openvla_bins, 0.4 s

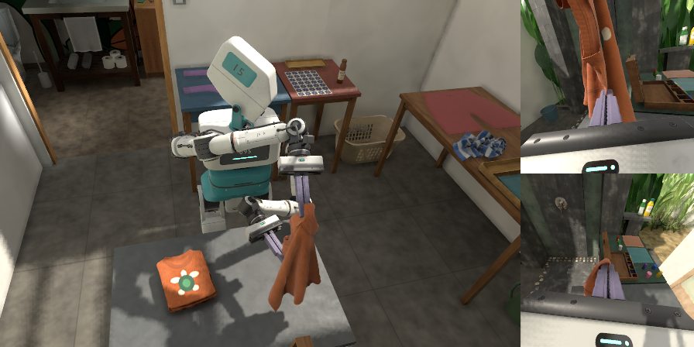R 126 113 1012, 5 96 -28, -100 2 -9, 3. L 86 297 1208, 52 67 -53, -85 33 -41, 2. Base. Camera 2069, 6 -73 -68

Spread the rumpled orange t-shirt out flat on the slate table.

138 127 130 144 126 113 10 140 111 141 148 147 156 1 128 128 128
